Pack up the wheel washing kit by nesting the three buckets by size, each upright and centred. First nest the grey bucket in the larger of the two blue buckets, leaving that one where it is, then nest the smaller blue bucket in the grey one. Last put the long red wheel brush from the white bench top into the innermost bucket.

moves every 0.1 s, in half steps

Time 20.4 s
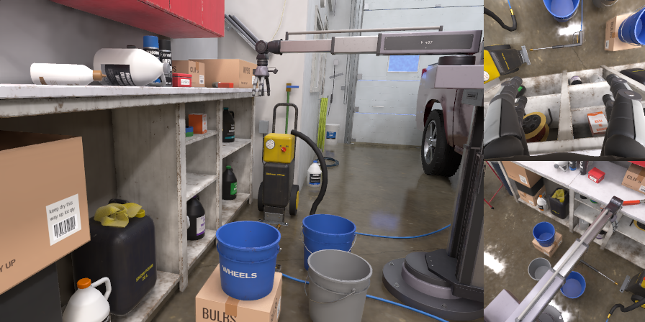C513 R528508716500600500461500408126t518426647i518574647m482574647r482426647e551447707

hold
R499500489t500506500i500494500m500494500r500506500
R498500475501498498500t500512500i500489500m500489500r500511500
R499500452503496497500t500511500i500489500m500489500r500511500
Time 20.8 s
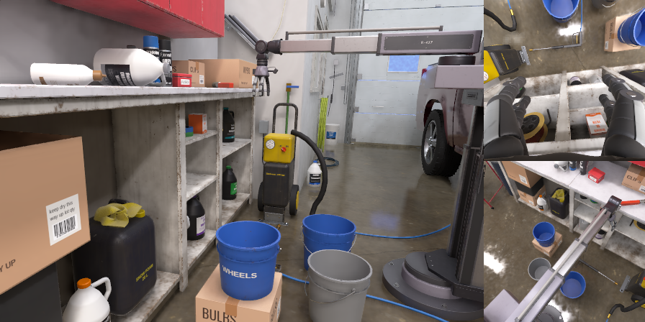C513 R528508712501600501462501407114t518435647i518565647m482565647r482435647e551447705

R498500431503496497500t500509499i500490499m500490499r500511499
R498500412504494495500t500506500i500489500m500489500r500511500
R501500399505494494500t500505500i500489500m500489500r500511500
R505500389504492493500t500506500i500488500m500488500r500512500
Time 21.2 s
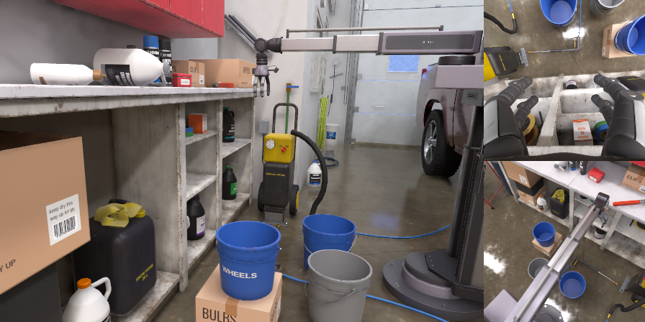C513 R528508693504600504466505406093t518443647i518552647m482552647r482448647e550447687

R507498389505492494500t500507500i500489500m500489500r500511500
R509498387505492494500t500508500i500489500m500489500r500511500
R512498390504494495500t500508500i500488500m500488500r500512500
R516498388504494495500t500508500i500488500m500488500r500512500
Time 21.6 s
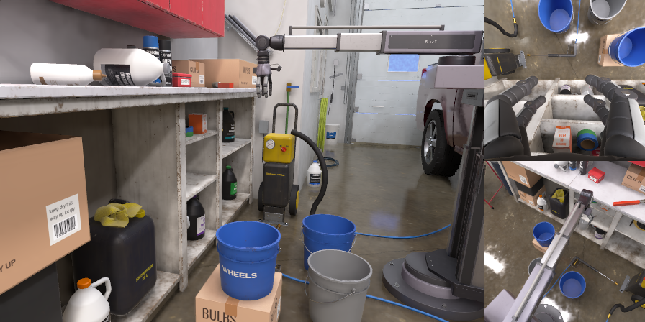C513 R530508672508599507471509405073t518452647i518541647m482541647r482460647e550447664

R520498389507492495500t500509500i500488500m500488500r500512500
R522498390507492495500t500509500i500488500m500488500r500512500
R526498394507492495500t500511500i500495500m500495500r500505500
R529498394507494495500t500512500i500494500m500494500r500506500
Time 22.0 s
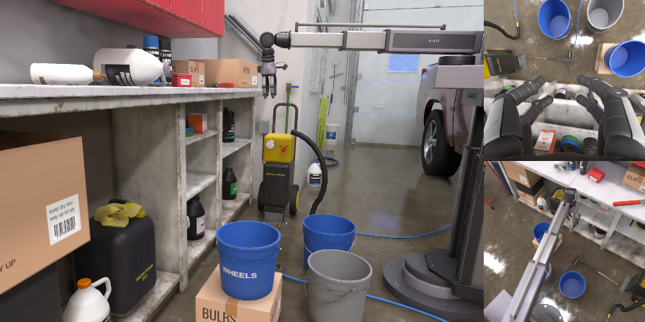C513 R535507646511598514478516404046t518465647i518528647m482528647r482473647e553447640

R533498392505492497500t500512500
R535498393505492497500t500503499i500492498m500492498r500508498
R538496399508492496500t500512496i500480493m500480493r500520493
R542496397508494496500t500502499i500497499m500497499r500502499
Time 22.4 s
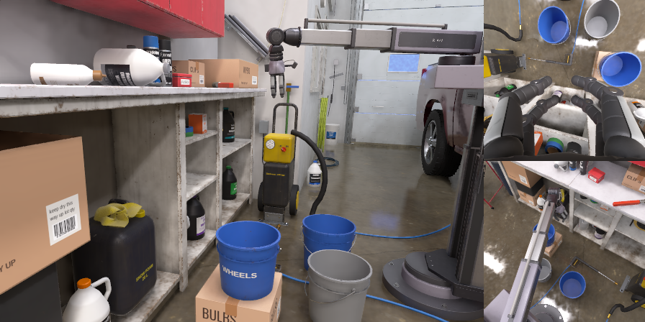C513 R543506624512597520484522404021t518477645i518514643m482514643r482486643e559447617

R546496395508492496500t500510498i500490497m500490497r500509497
R548496399507492498500t500498502i500511503m500511503r500489503
R550496403508492499500i500509503m500509503r500491503
R554496404508492499500
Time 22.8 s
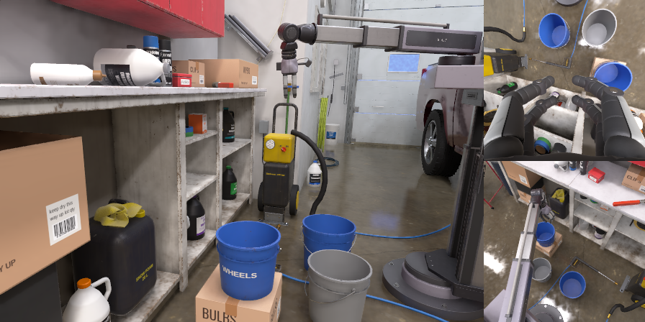C513 R554505603512596527489528405028t518477646i518522646m482522646r482478646e569447595

R559494405510492498500r500496501
R563494407510492498500
R563494409508494499500
R566494412507492501500
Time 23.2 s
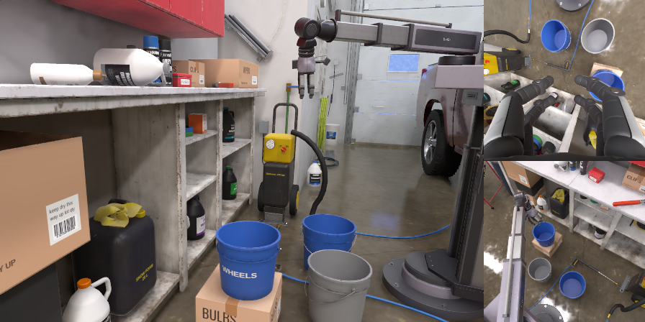C513 R565504586511594534494534406031t518477646i518524647m482524647r482476646e582447574

R572494411509492502500
R575492414510492501500
R575492420510492501500
R580492421510492503500
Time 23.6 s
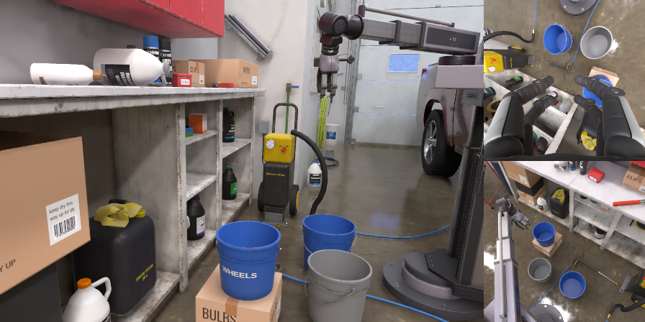C513 R583502566507590542500542409031t518477646i518524647m482524647r482476646e598447555

R583492423510492503500
R583492429510492503500
R586492429509490505500
R585492436509492505500
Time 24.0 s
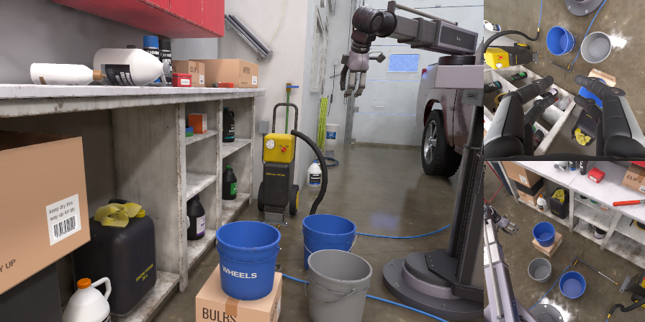C513 R601500550500587549504549413031t518477646i518524647m482524647r482476646e617447538

R577492449507494504500
R559494461506494502500
R546494470506494502500
R527496483
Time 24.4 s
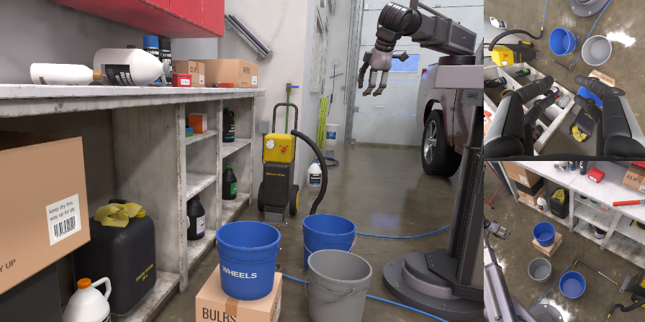C513 R612499543496585553507553416031t518477646i518524647m482524647r482476646e632447528

R511500493
hold
hold
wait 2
R500502500
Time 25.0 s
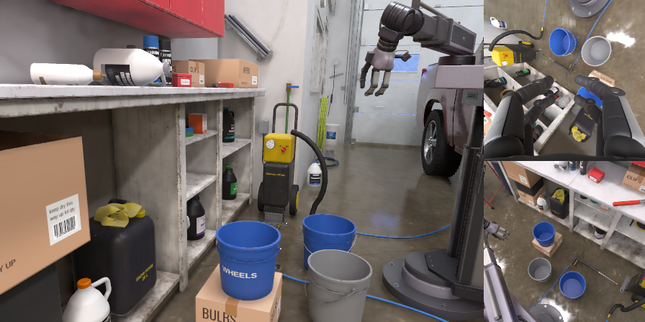C513 R613499542496585553507553415031t518477646i518524647m482524647r482476646e633447527

R500508500
R500514500e502514501
R500522500e502522501
R500530500e502530501
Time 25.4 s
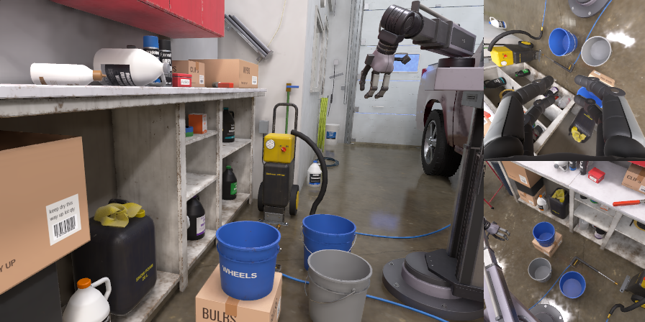C513 R613501542496585553507553415031t518477646i518524647m482524647r482476646e633449527

R500538500e502538501
R500544500e502542501
R500550500e502544504
R500558500e502546507
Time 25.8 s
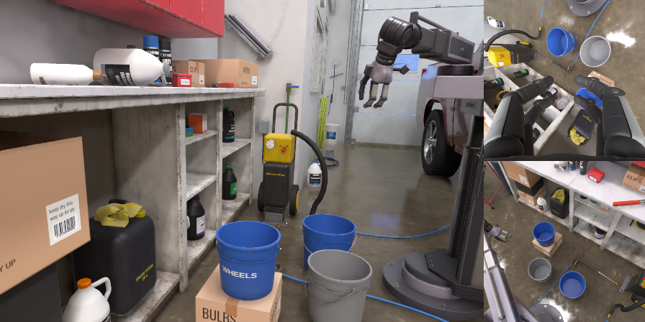C513 R613510542496585553507553415031t518477646i518524647m482524647r482476646e633458528

R500558500e502546507
R500554500e502544504
R500554500e500546503
R500554500504500501500e502546501
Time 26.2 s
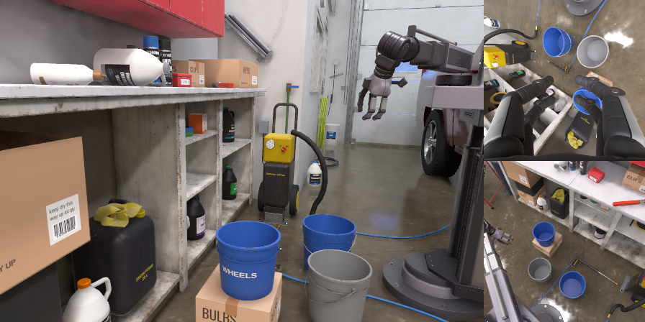C513 R613521542496586551507551415031t518477646i518524647m482524647r482476646e633468528

R500554500e502544504
R500556500e500546503
R500554500e500546503
R500554500e502544501
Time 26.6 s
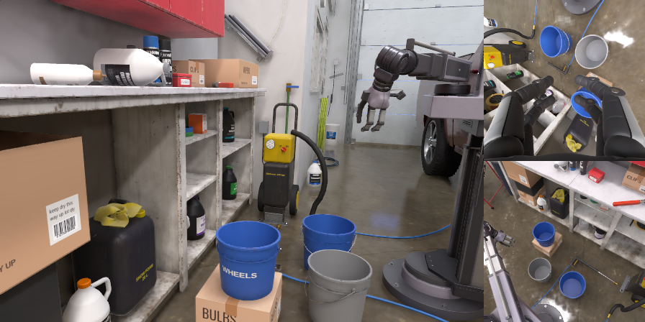C513 R613530542496586551507551414031t518477646i518524647m482524647r482476646e633478528

R500554500e502544501
R500554500e500544503
R500556500e500544503
R500552500e500546500
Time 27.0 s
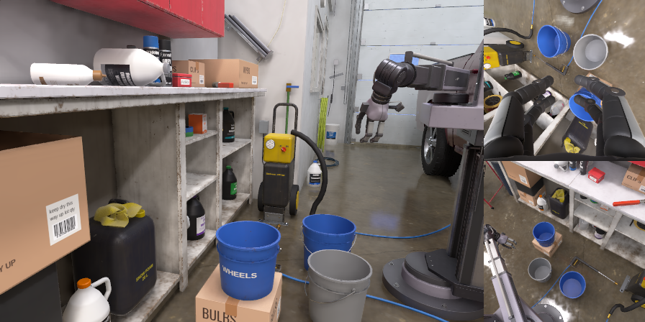C513 R613541542496586551507551414031t518477646i518524647m482524647r482476646e633488528

R500552500e500544500
R500554500e502546501
R500554500e500546503
R500554500e500544503
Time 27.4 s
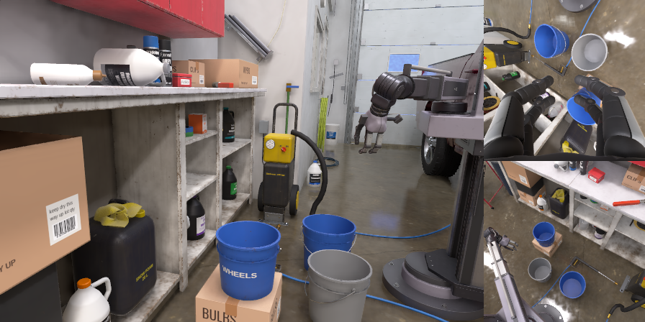C513 R613551542496586551507552415031t518477646i518524647m482524647r482476646e633498528

R500554500e502546501
R500556500e500544503
R500554500e502546501
R500556500e500546503
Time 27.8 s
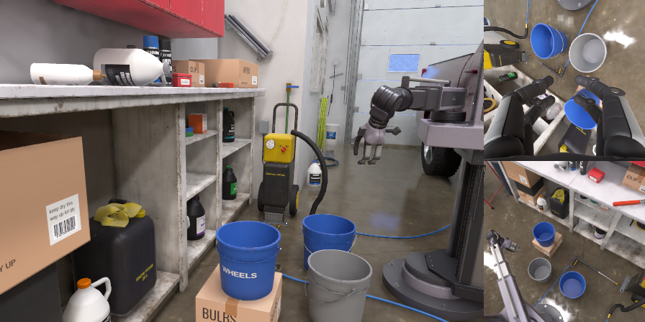C513 R613560542496586551507551414031t518477646i518524647m482524647r482476646e633508528

R500552500e500544500
R500556500e502546501
R500554500e502544501
R500552500e502544501
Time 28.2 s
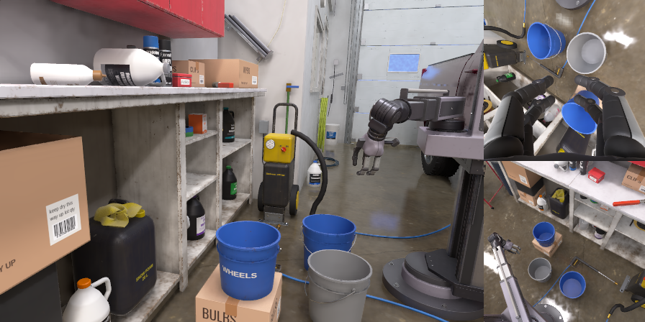C513 R613571542496586551507551414031t518477646i518524647m482524647r482476646e633518528

R500554500e500546500
R500554500e502544501
R500550500e500544500
R500544500e501544496
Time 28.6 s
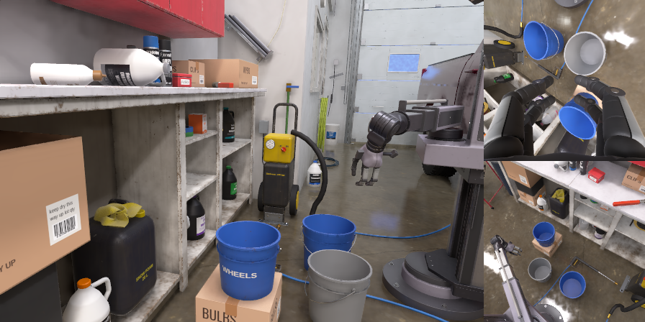C513 R613581543496586552507552415031t518477646i518524647m482524647r482476646e633528528

R500538500e501540496
R500528500e501530498
R500516500e500516500
R500508500e500506500
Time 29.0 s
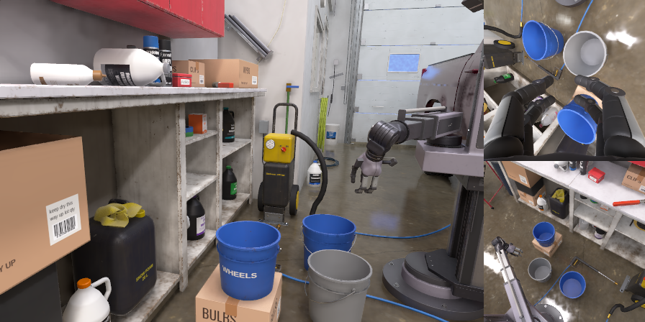C513 R613587543496585553507553416031t518477646i518524647m482524647r482476646e633535528

R500502500
hold
hold
R500502500
R500506500
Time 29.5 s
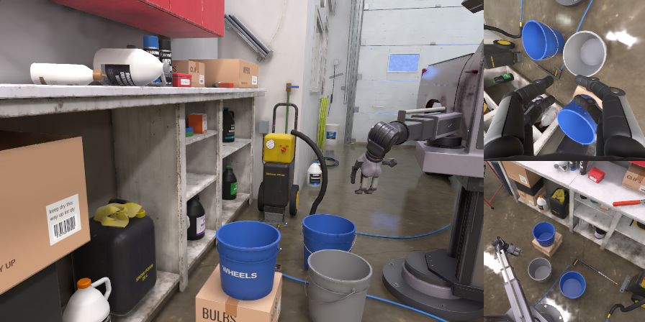C513 R613588543496585553507553416031t518477646i518524647m482524647r482476646e633535528

R500514500e500514500
R500522500e500522500
R500530500e500530500
R500536500e500536500
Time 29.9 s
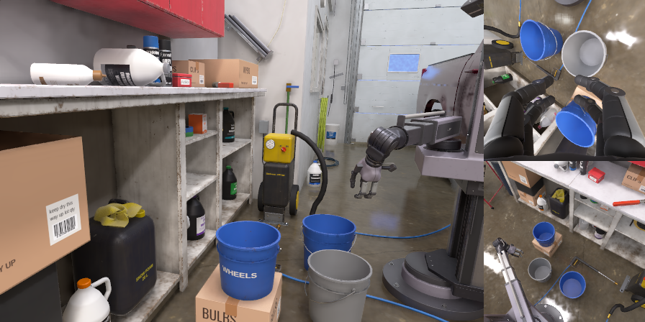C513 R613592543496585553507553415031t518477646i518524647m482524647r482476646e633539528

R500542500e500540500
R500550500e500544503
R500556500e500546506
R500556500e500544506
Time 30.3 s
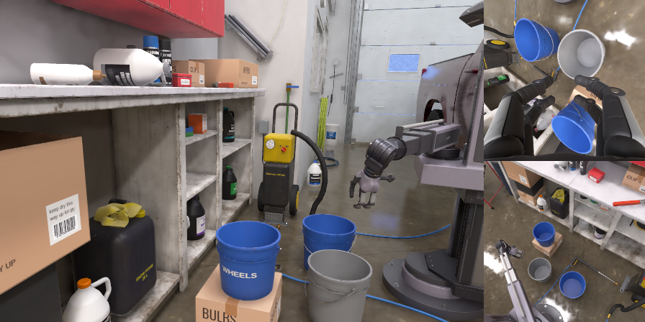C513 R613603543496585552507552415031t518477646i518524647m482524647r482476646e633549528

R500554500e500544503
R500554500e500544503
R500556500e500546503
R500554500e502546501
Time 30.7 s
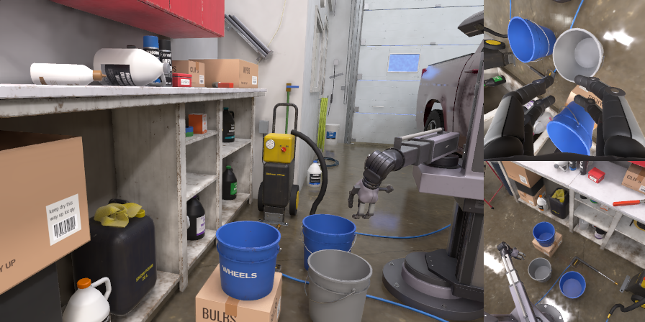C513 R613613543496586551507551414031t518477646i518524647m482524647r482476646e633559528

R500554500e500546500
R500552500e500544500
R500554500e502546501
R500554500e502544501
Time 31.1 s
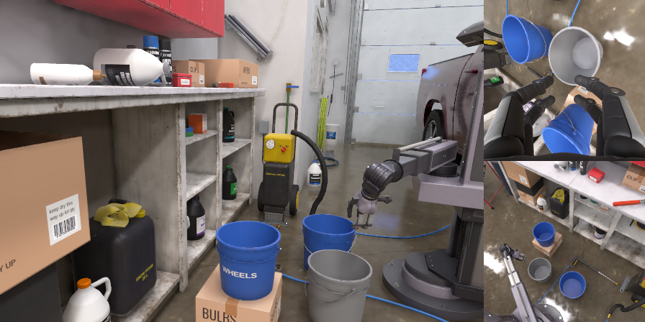C513 R613623543496586551507552415031t518477646i518524647m482524647r482476646e633569528

R500554500e502544501
R500554500e502544501
R500554500e502544501
R500554500e502544501
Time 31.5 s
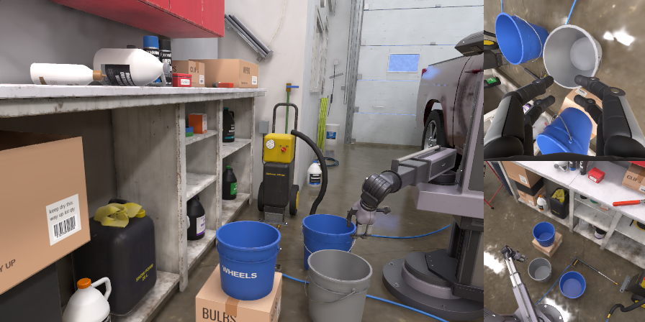C513 R613633543496586551507551415031t518477646i518524647m482524647r482476646e633579528

R500556500e500544503
R500556500e500546503
R500554500e502544501
R500554500e500544500
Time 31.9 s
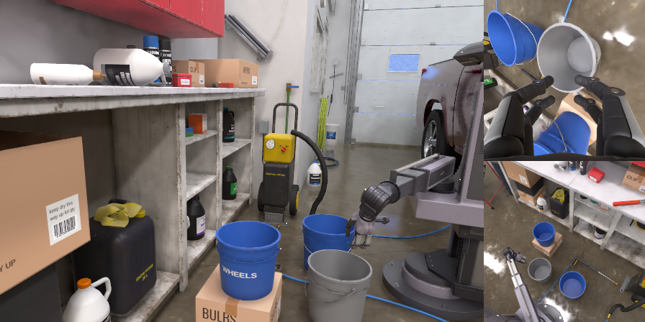C513 R613642543496586551507551414031t518477646i518524647m482524647r482476646e633589529

R500554500e500546500
R500554500e500546500
R500554500e500544500
R500554500e502544501
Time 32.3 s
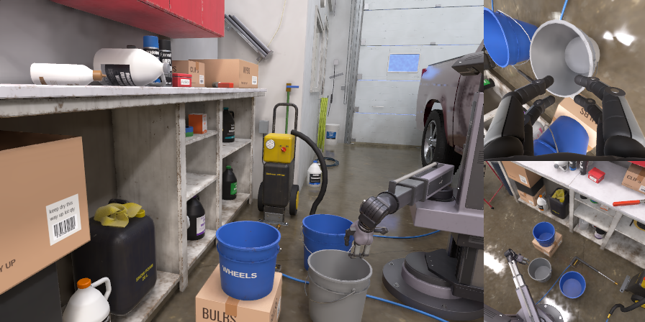C513 R613652543496586551507551415031t518477646i518524647m482524647r482476646e633599528

R500554500e502546501
R500556500e502546501
R500554500e502546501
R500554500e502546501
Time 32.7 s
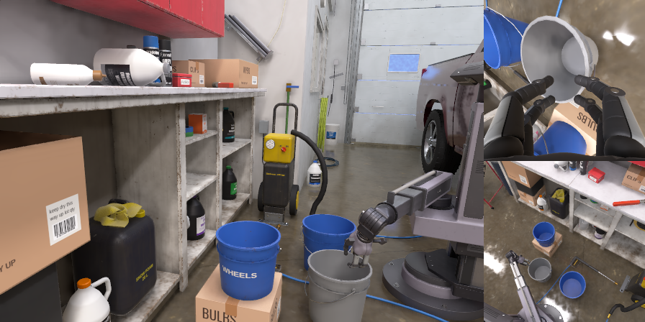C513 R613663543496586551507552415031t518477646i518524647m482524647r482476646e633609528

R500554500e500544500
R500552500e500546500
R500546500e501546496
R500536500e501540493
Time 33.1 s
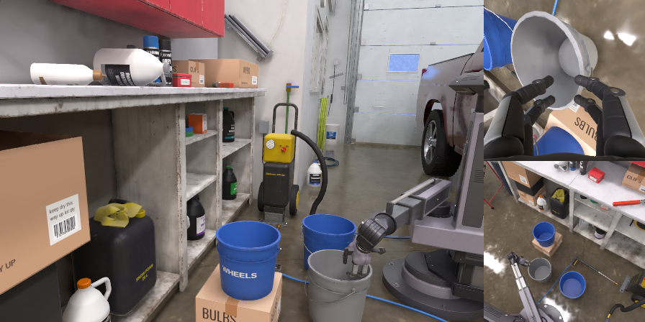C513 R613671543496585552507552415031t518477646i518524647m482524647r482476646e633619528

R500526500e501528496
R500516500e500516500
hold
hold
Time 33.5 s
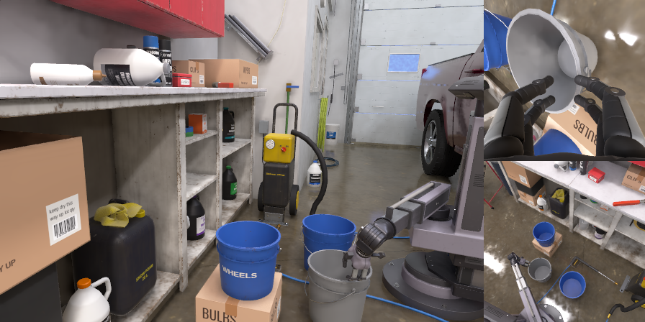C513 R613675543496585553507553416031t518477646i518524647m482524647r482476646e633623528

R500500500
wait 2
R503502497
R504502495
R502500494
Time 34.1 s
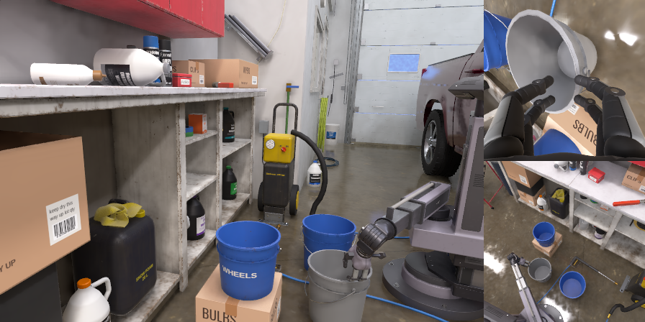C513 R613675542496585553507553416031t518477646i518524647m482524647r482476646e634623527

hold
R500500500
hold
hold
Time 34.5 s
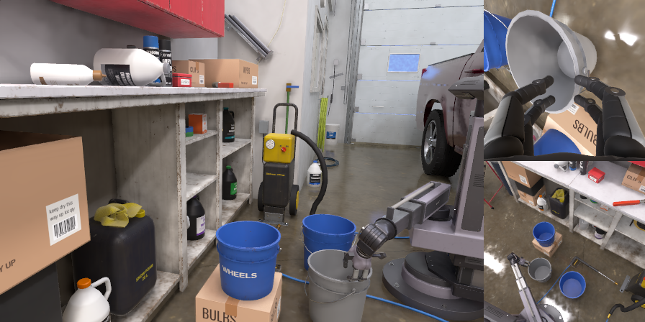C513 R613675542496585553507553416031t518477646i518524647m482524647r482476646e634623527

R500510500e502508501
R500526500e502526501
R500544500e500540503
R500554500e500546506
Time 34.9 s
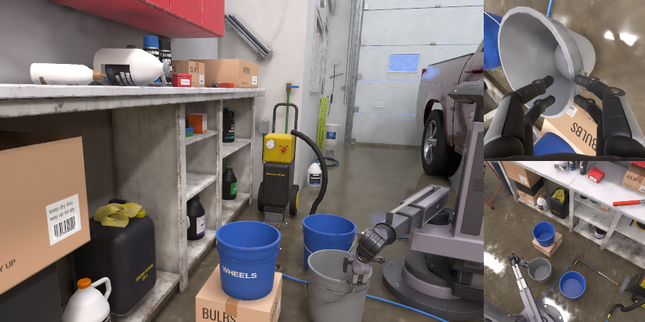C513 R613680542496585553507553415031t518477646i518524647m482524647r482476646e634628527

R500556500e500546506
R500552500e500546503
R500540500e501542496
R500524500e501526496
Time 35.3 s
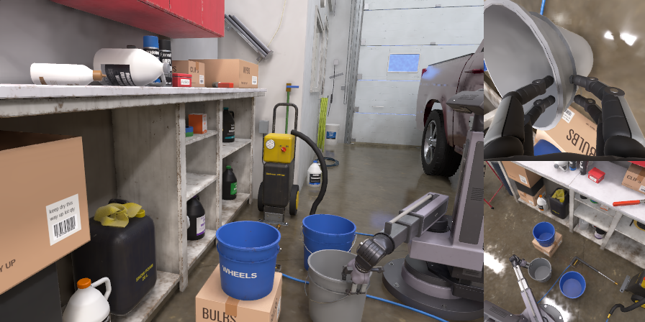C513 R613691542496585553507553415026t518477646i518519645m482524647r482476646e634638527

hold
Ri500508503
Ri500510503
Ri500511504
Rt500501500i500507504m500498500r500501500
Rt500504500i500501503m500495500r500505500
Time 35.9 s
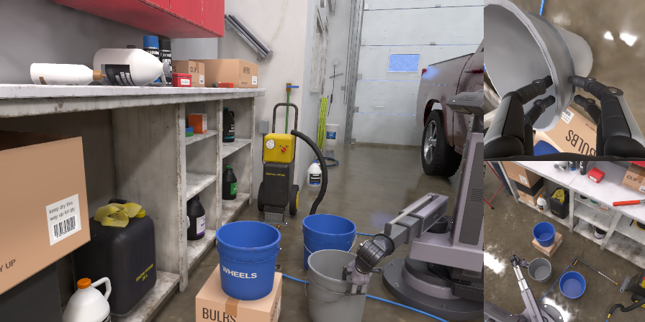C513 R613691542496585553507553415025t518477646i518518644m482524647r482476646e633639527

Ri500500502m500495500
Rt500504500i500499502m500494500r500505500
Rt500504500i500499502m500494500r500505500
Rt500504500i500498502m500494500r500505500
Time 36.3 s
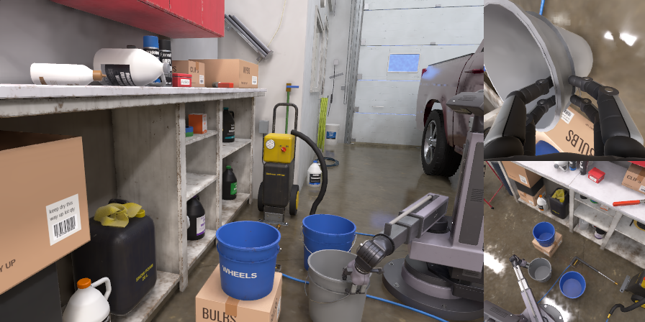C513 R613691542496585553507553415015t518482646i518513646m482516647r482483646e633639527

Rt500504500i500497501m500494500r500505500
Rt500504500i500496500m500494499r500505500
Rt500504500i500495500m500494500r500505500
Rt500504500i500495500m500495500r500505500
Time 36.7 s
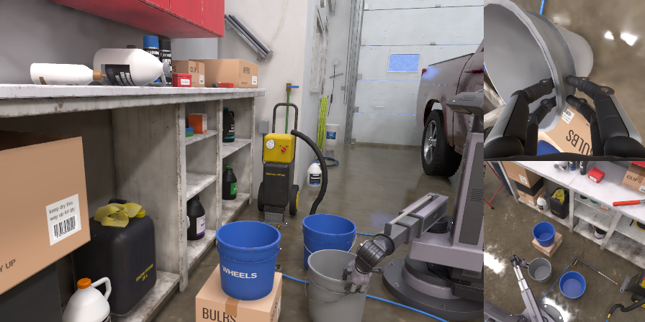C513 R613691542496585553507553415007t518487646i518510646m482510646r482487647e634639527

Rt500504500i500495500m500495500r500501500
Rt500504501i500501500m500495500
Rt500503499i500494498m500495498r500507498
R500500500t500513493i500479489m500481489r500523489
Rt500522486i500466478m500469479r500535479
Rt500521488i500467479m500472481r500533480
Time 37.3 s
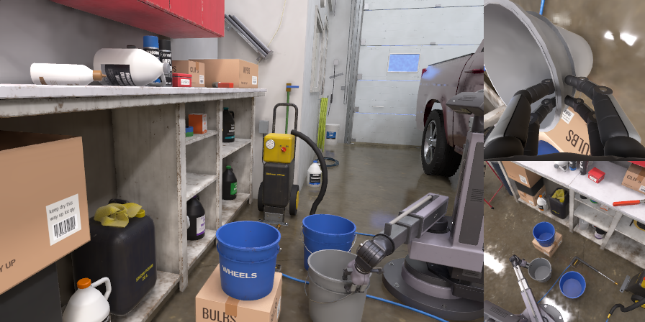C513 R613691542496585553507553415002t518491646i518508647m482504646r482489647e634639527

Rt500518491i500471483m500476485r500529484
hold
Rt500520489i500468480m500473483r500532481
Rt500522487i500465477m500470479r500536477
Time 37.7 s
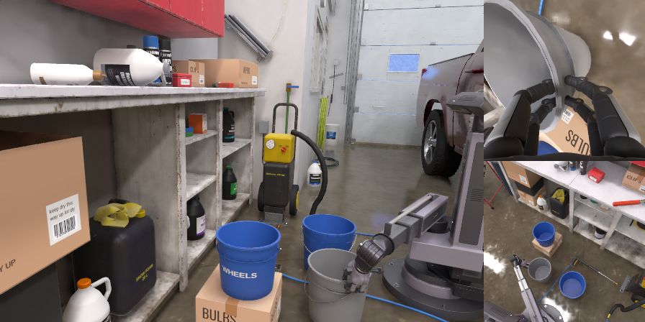C513 R613691542496585552507552415001t518491646i518508646m482504646r482489647e634639527

Rt501525485i500462473m500467476r500538474
Rt501521488i500467479m500472481r500533479
Rt501517491i500472483m500476486r500528484
hold
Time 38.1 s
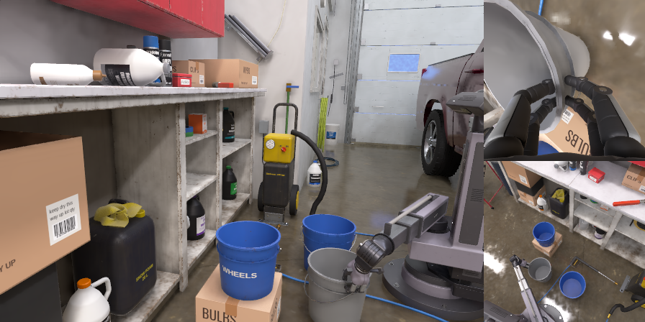C513 R613692542496585552507552415001t518491646i518508646m482504645r482490646e634639528

hold
hold
R500494500
R500490500
R500482500t500520489i500468480m500473482r500532481e501486496
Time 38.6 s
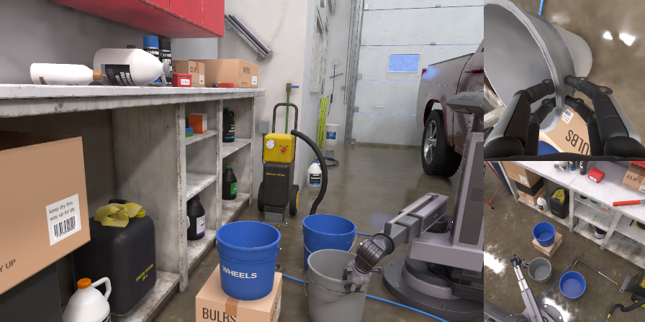C513 R613691542496586552507552415002t518491646i518508646m482505646r482489647e634638528

R500472500t500523486i500465476m500469479r500535477e502476494
R500464500t500525485i500462473m500466476r500538474e501468493
R500452500506500502500e502462488
R500444500i500462474e500456487
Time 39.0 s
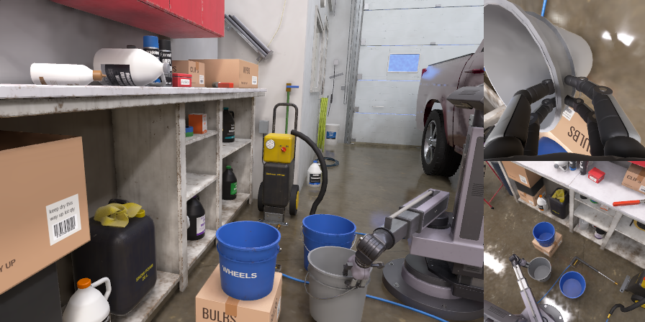C513 R613685542496586551507551415001t518491646i518508646m482504646r482489647e634632528

R501438498507500501500m500467476e500454484
R501436498e500456484
R500438497e500456487
R498440499504500501500e501456490
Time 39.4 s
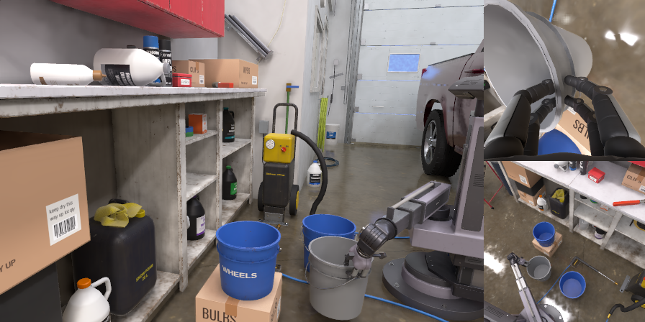C513 R614675542496584553507553416001t518491646i518508646m482504646r482489647e634622527

R500438500e501456490
R500438500e501454493
R500442500e500456494
R500442500e501456496
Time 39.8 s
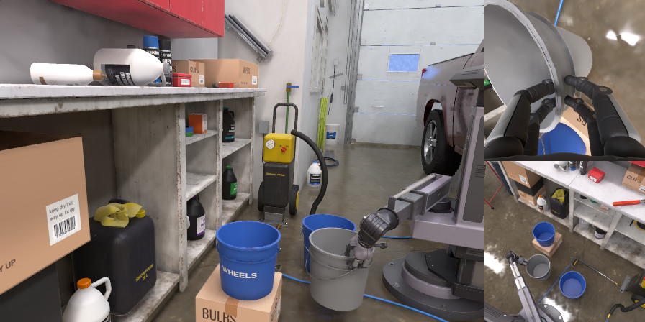C513 R613664542496584554507554416001t518491646i518508646m482505646r482489647e634612526

R501442498e502456494
R501442498e501456493
R500440500e501454493
R500440500e500456494
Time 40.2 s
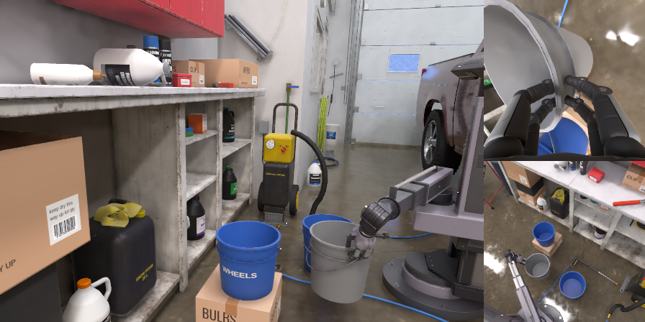C513 R613654542496584554507554416001t518491646i518508646m482505646r482489647e634602526

R500440500e500454494
R501442498e501454493
R501442498e500454494
R500440500e501454493
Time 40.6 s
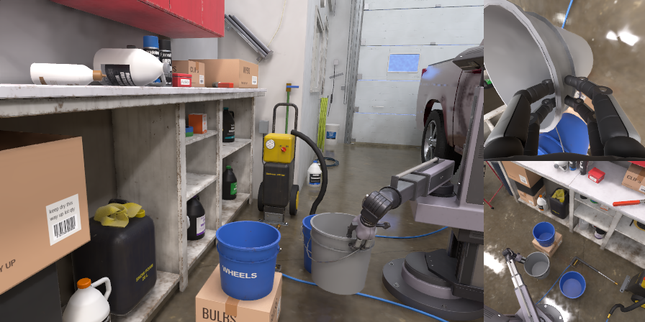C513 R614644542496584554507554416001t518491646i518508646m482505646r482489647e634592526

R500442500e500456494
R500440500e501454493
R500442500e501454493
R498440499e501454493
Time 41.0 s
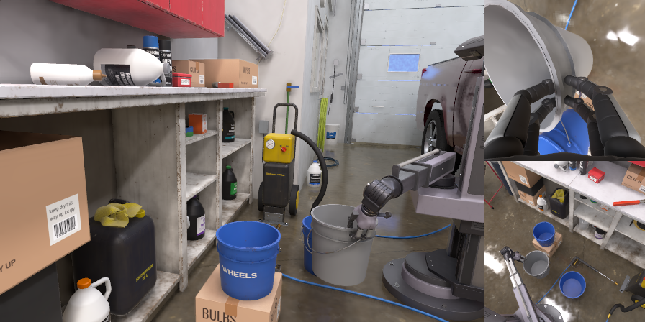C513 R613635542496584554507554416001t518491646i518508646m482505646r482489647e634582527

R500440497e501454493
R501442498t501525484i499462473m499467477r499538473e501456493
R502442501e501454496
R500446500e501454498
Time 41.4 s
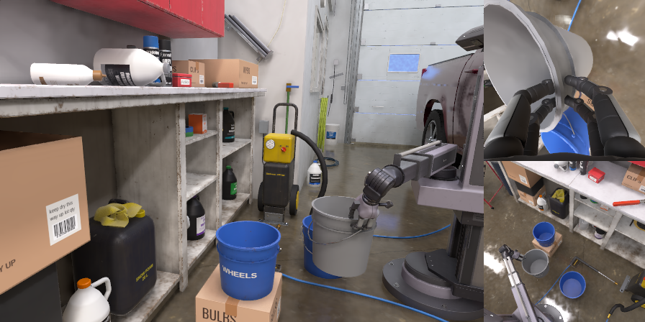C513 R613624542496584554507554416001t518491646i518508646m482504646r482489647e634572527

R500454500e500456500
R501464498e500466500
R501476498e500480497
Re501492498
